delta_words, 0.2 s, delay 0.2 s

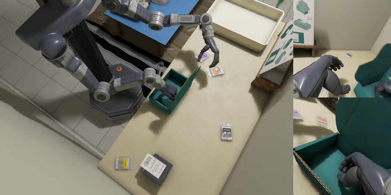R 59 1178 489, 0 100 10, 93 4 -37, 9, tips 16 37 122, 21 62 124, 4 61 123, -13 64 121, -28 68 109. L 262 1047 611, -44 61 -66, -79 10 61, 60, tips 15 -9 124, 21 -84 125, 4 -84 125, -12 -85 122, -28 -87 109. Base. Camera 1194, -7 93 36, 100 7 0

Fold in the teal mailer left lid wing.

R left 5 down 12 away 1 tipaway 1 tipleft 1 open 15t499491502i501505502m500507504r500503501l500500500 L right 26 down 6 near 31 tipnear 3 ccw 10 tipleft 7 open 1t500500500i500500501m500500500r500500500l500500500 B500500500
